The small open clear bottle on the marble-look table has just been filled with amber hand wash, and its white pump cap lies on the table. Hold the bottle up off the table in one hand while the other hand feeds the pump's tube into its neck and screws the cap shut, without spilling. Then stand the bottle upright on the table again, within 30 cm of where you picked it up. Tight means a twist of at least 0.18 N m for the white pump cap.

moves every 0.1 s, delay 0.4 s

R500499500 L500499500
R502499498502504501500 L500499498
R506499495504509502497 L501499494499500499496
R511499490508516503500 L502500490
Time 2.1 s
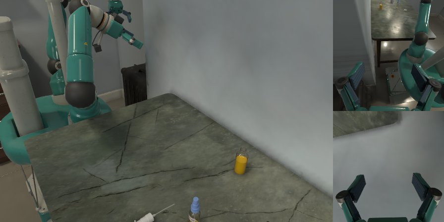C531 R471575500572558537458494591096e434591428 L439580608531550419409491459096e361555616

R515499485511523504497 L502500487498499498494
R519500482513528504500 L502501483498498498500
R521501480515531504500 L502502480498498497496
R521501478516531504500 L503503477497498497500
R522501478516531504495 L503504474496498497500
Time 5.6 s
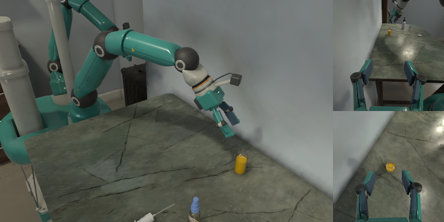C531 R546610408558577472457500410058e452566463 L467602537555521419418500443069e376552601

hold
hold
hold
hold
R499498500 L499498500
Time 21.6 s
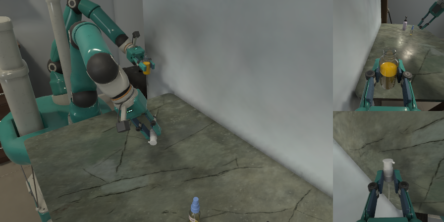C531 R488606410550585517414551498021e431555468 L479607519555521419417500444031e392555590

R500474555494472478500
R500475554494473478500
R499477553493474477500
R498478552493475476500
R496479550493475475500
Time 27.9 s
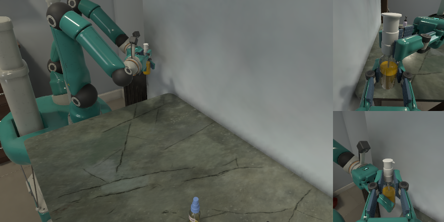C531 R477592519528498596596500472021e410548485 L479607519555521419417500444031e392555590

R500503500
R500502500
hold
R500500500500501500522
hold
R500499500
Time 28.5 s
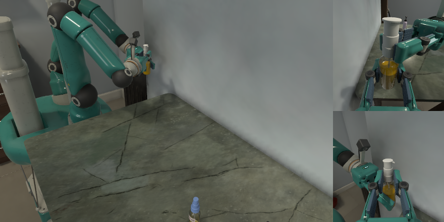C531 R477594519528497596596500472021e410548485 L479607519555521419417500444031e392555590

hold
hold
hold
R499499500499499500500
R500498499495495501500
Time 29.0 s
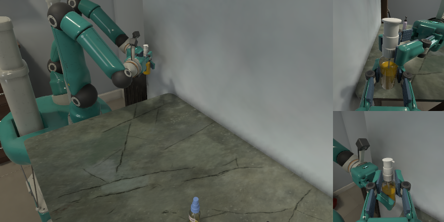C531 R477594519529497596596500471039e411548485 L479607519555521419417500444031e392555590

R501498499490491502500
R502497500484485503500
R501496501479480503500
R502496501475476501500
R502497501474475499500
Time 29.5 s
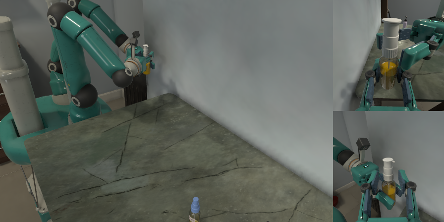C531 R477594519526501596596500474043e411548485 L479607519555521419417500444031e392555590

R502497501473475496500
R501498502473475494500
R500498502474474491500
R501498502474473489500
R500498502475473486500
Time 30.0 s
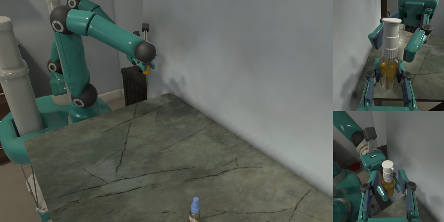C531 R478593519490539591599499511043e416550477 L479607519555521419417500444031e392555590

R499499502477473483500
R499499502479473480500
R499499502480472478500
R499499501483474477500
R498499500487477479500
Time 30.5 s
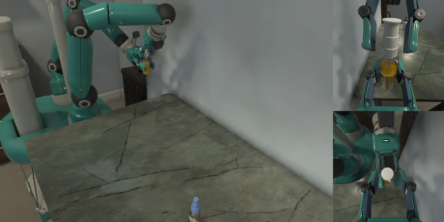C531 R479592520466580549582500557043e429552475 L479607519555521419417500444031e392555590

R499499499491482483500
R499499500494487488500
R500499500498493494500
hold
hold
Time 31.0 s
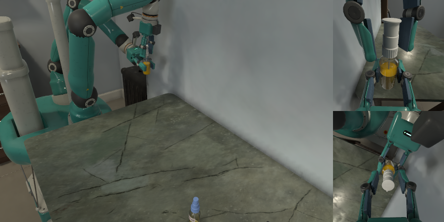C531 R478592521492600504543500590043e428552475 L479607519555521419417500444031e392555590

R499499500500501500500
hold
hold
R499499501500489500500
R499499501500480500469
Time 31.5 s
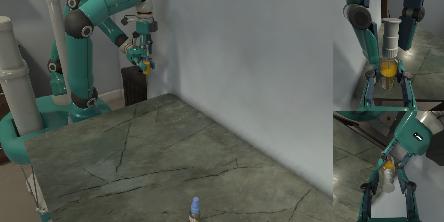C531 R478592521500600500534500594043e427552474 L479607519555521419417500444031e392555590

R499499501500485500500
hold
R500499500500499500500
hold
hold
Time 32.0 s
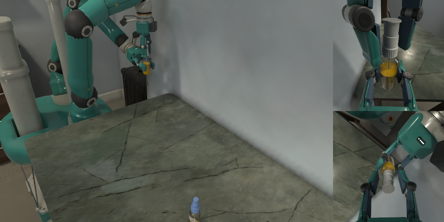C531 R478592522500600500518500598043e427552474 L479607519555521419417500444031e392555590

R500499500500504500500
R500499500500524500500
R500499500500545500500
R500499500500556500500
R500499500500558500500
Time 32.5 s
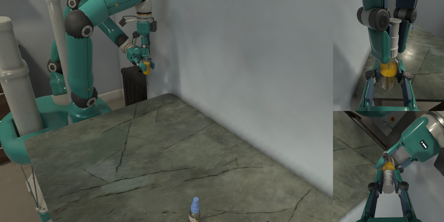C531 R478592522500600500517500599021e427552474 L479607519555521419417500444031e392555590

R500499500500558499500
R500499500500558499500
R500499500500558499500
R500500500500558499500
R500500500501558499500
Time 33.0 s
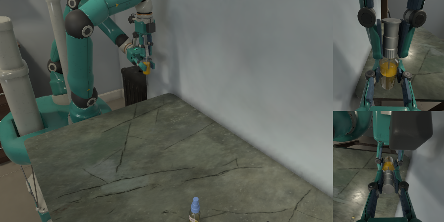C531 R478592522499600499580501560021e427552474 L479607519555521419417500444031e392555590

R500499500501558499500
R500499500500558499500
R500499500500558499500
R500499500500558499500
R500499500500558499500
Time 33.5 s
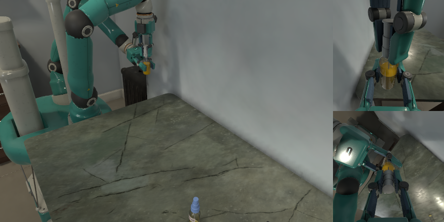C531 R478593522500600500586500449021e427552474 L480607519555521419417500444031e392555590

R500499500500558500500
R500500500500558500500
R500500500500558499500
R500499500500558499500
R500499500500559500500
